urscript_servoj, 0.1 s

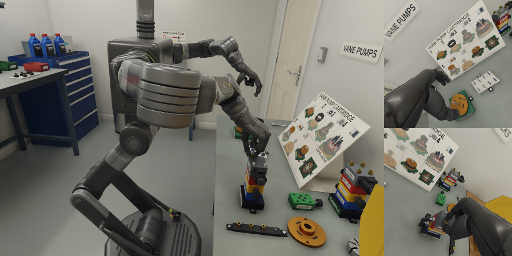R joints 104 63 -112 137 49 -77 92, 391 -233 170, 0 1 -100, 98 -18 0, 0, tips 15 36 124, 16 56 126, 7 45 62, -10 43 56, -22 42 51. L joints 94 58 -82 132 62 -85 73, 413 189 247, 0 0 -100, -100 2 0, 72, tips 15 -3 125, 23 -90 126, 6 -91 126, -10 -40 66, -22 -39 59. Torso joints 315. Base. Camera 245 -865 530, -7 91 -41, 99 9 4
servoj([1.8224, 1.1083, -1.9461, 2.3921, 0.8545, -1.3382, 1.5971]) # right
rq_move(255) # right
set_thumb([0.015, 0.036, 0.124]) # right
set_index([0.016, 0.056, 0.126]) # right
set_middle([0.007, 0.045, 0.062]) # right
set_ring([-0.010, 0.043, 0.056]) # right
set_little([-0.022, 0.042, 0.051]) # right
servoj([1.6395, 1.0122, -1.4364, 2.3020, 1.0804, -1.4872, 1.2730]) # left
rq_move(62) # left
set_thumb([0.015, -0.003, 0.125]) # left
set_index([0.023, -0.090, 0.126]) # left
set_middle([0.006, -0.091, 0.126]) # left
set_ring([-0.010, -0.040, 0.066]) # left
set_little([-0.022, -0.039, 0.059]) # left
set_torso([0.315])
set_base([0.000, 0.000, 0.0000])

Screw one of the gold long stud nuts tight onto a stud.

servoj([1.7677, 0.8811, -1.8899, 2.3182, 0.9874, -1.7225, 2.1592]) # right
set_thumb([0.017, 0.047, 0.120]) # right
set_index([0.018, 0.043, 0.121]) # right
set_ring([-0.010, 0.042, 0.056]) # right
set_little([-0.021, 0.041, 0.051]) # right
servoj([1.6323, 1.0132, -1.4406, 2.3020, 1.0725, -1.4821, 1.2744]) # left
set_thumb([0.015, -0.002, 0.125]) # left
set_index([0.023, -0.091, 0.126]) # left
set_little([-0.021, -0.039, 0.059]) # left
set_torso([0.317])
set_base([0.000, 0.000, 0.0001])
